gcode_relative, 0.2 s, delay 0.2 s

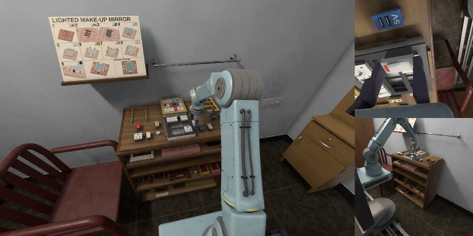R 595 -49 888, 0 -1 -100, -100 -1 0, 44. Base. Head -11 40. Camera 24 169 1436, 76 -14 -64, -19 -98 0

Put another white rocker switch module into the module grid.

G91 G1 X-2.0 Y33.8 Z0.4 A0.0 B0.0 C0.0 S34.8
